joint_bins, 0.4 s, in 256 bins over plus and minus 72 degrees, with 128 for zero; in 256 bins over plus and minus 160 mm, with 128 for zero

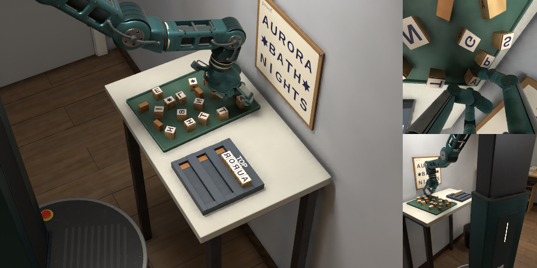R joints -12 35 43 -2 -95 -8, 566 111 38, 36 14 -92, 86 32 39, 40, tips 0 30 107, 24 14 152, -24 14 153. Torso joints 791. Base. Camera 391 -1190 1357, 4 67 -74, 100 -8 -2

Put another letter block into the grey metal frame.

128 130 121 128 133 128 68 128 128 128 128 128 128 128 128 128 128 128 128 128
